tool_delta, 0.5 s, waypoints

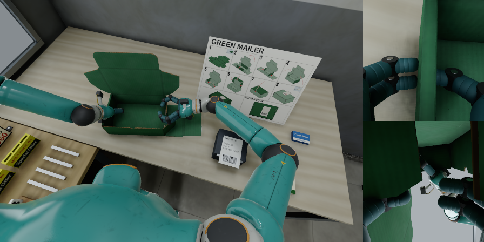R -88 626 388, -97 22 4, -5 -6 -100, 31, tips 0 -23 128, 12 25 130, -12 24 130. L -307 689 424, 6 81 59, 100 -5 -4, 6, tips 0 10 126, 12 -13 130, -12 -13 130. Base. Camera 706, 1 88 47, 100 -1 0

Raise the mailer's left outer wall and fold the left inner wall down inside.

R516500502500498502503t500497501i500499500m500500500 L490498514502502500498t500500501i500502499m500502500 B500500500
